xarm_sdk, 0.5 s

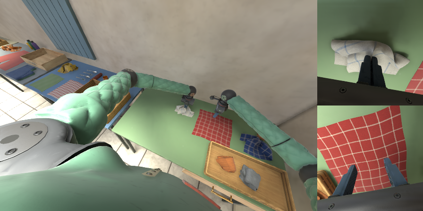R 772 -216 941, 0 1 -100, 99 -11 0, 55. L 819 27 857, 0 0 -100, -11 -99 0, 2. Base. Head 22 51. Camera 138 27 1669, 57 24 -78, 38 -93 -1
right.set_servo_cartesian([771.8, -216.0, 941.1, -179.8, -0.4, 83.6])
right.set_gripper_position(429)
left.set_servo_cartesian([819.4, 26.6, 856.7, -179.9, 0.0, -6.3])
left.set_gripper_position(15)
base.move(0.0, 0.0, 0.0)
head.move(22.3, 50.9)

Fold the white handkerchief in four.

right.set_servo_cartesian([771.8, -215.9, 941.1, -179.8, -0.3, 83.6])
left.set_servo_cartesian([820.0, 26.7, 857.1, -179.9, 0.0, -6.3])
left.set_gripper_position(3)
base.move(0.0, -0.1, 0.0)
head.move(74.0, 48.3)
